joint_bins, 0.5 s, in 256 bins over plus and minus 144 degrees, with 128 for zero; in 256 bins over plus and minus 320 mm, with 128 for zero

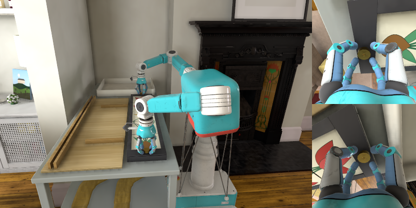R joints 106 98 -101 110 -75 77 4, 428 -447 55, 0 0 -100, -91 -42 -1, 40, tips 0 -27 123, 27 0 123, 0 27 123, -27 0 123. L joints 117 94 -111 121 -76 73 -4, 405 377 53, 0 0 -100, 67 -74 0, 40, tips 0 27 123, 26 0 123, 0 -26 123, -27 0 124. Torso joints 237. Base. Camera 415 1133 562, -6 -93 -36, -100 7 0

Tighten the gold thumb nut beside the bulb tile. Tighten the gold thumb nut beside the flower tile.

124 128 132 128 128 129 72 82 128 128 128 128 128 128 128 128 128 128 128 128 130 128 126 128 128 127 184 80 128 128 128 128 128 128 128 128 128 128 128 128 128 128 128 128
